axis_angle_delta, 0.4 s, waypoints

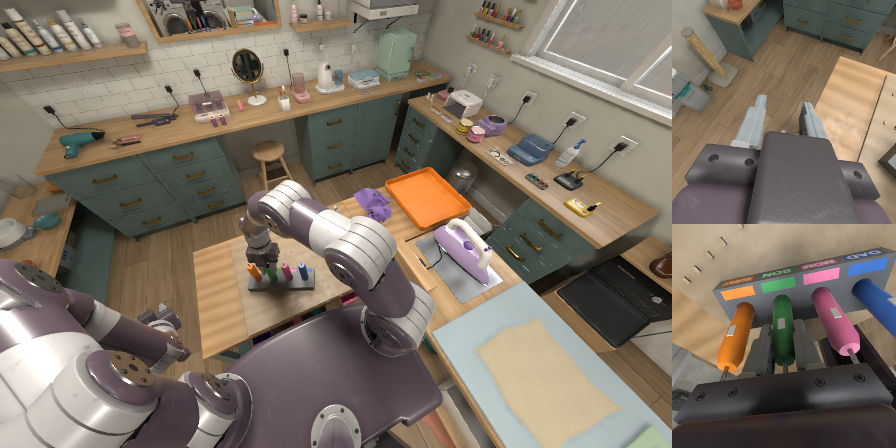R 415 46 120, -18 8 -98, -40 -92 0, 26. L 366 366 216, 71 42 -57, 36 -91 -22, 44. Base. Camera 9 -29 870, 53 -25 -81, -42 -91 0

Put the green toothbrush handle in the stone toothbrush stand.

right position: -0.1 0.0 -0.4; gripper: 4.0
left position: 0.0 0.0 0.0
base: 0.0 0.0 0.0
